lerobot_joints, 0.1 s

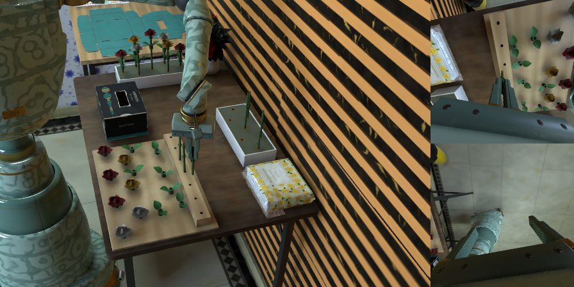R joints 64 67 -63 126 120 -118 95, 368 -299 282, 0 0 -100, 0 -100 0, 110. L joints 87 64 -114 96 103 -71 16, 425 388 143, -1 0 -100, -62 -78 1, 6. Torso joints 399. Base. Camera 1339 -184 1040, -64 45 -62, 55 83 4
{"right_j1.pos": 64.0, "right_j2.pos": 66.7, "right_j3.pos": -62.7, "right_j4.pos": 125.5, "right_j5.pos": 119.8, "right_j6.pos": -118.0, "right_j7.pos": 95.2, "right_grip.pos": 100, "left_j1.pos": 87.2, "left_j2.pos": 63.7, "left_j3.pos": -114.1, "left_j4.pos": 96.5, "left_j5.pos": 102.6, "left_j6.pos": -70.9, "left_j7.pos": 16.4, "left_grip.pos": 5, "t1.pos": 399.4, "forward.pos": 0.0, "left.pos": 0.0, "turn_left.pos": 0.0}

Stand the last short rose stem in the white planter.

{"right_j1.pos": 64.0, "right_j2.pos": 66.7, "right_j3.pos": -62.7, "right_j4.pos": 125.5, "right_j5.pos": 119.8, "right_j6.pos": -118.1, "right_j7.pos": 95.2, "right_grip.pos": 100, "left_j1.pos": 89.1, "left_j2.pos": 72.4, "left_j3.pos": -113.6, "left_j4.pos": 100.8, "left_j5.pos": 103.3, "left_j6.pos": -73.7, "left_j7.pos": 12.6, "left_grip.pos": 0, "t1.pos": 399.4, "forward.pos": 0.0, "left.pos": 0.0, "turn_left.pos": 0.0}
